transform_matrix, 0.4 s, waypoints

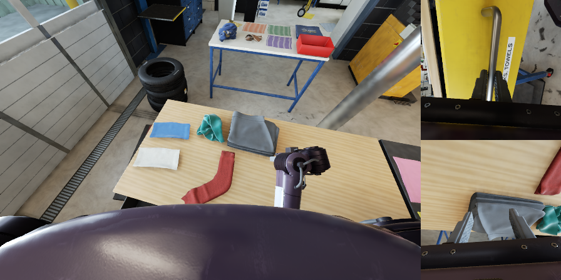R 385 -309 992, 42 0 -91, 0 100 0, 60. L 35 339 707, 84 -24 -49, -48 12 -87, 12. Base. Head 0 58. Camera 121 2 1574, 53 0 -85, 0 -100 0
right matrix: -0.908 -0.002 0.419 0.385 -0.003 1.000 0.000 -0.309 -0.419 -0.001 -0.908 0.992; gripper: 0.060
left matrix: -0.265 -0.476 0.839 0.035 -0.964 0.122 -0.235 0.339 0.010 -0.871 -0.491 0.707; gripper: 0.012
base: 0.000 0.000 0.000
head: 0.001 1.011

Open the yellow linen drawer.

right matrix: -0.908 -0.002 0.419 0.384 -0.002 1.000 0.000 -0.309 -0.419 -0.001 -0.908 0.992
left matrix: -0.262 -0.479 0.838 0.015 -0.965 0.132 -0.227 0.347 -0.002 -0.868 -0.496 0.709; gripper: 0.000
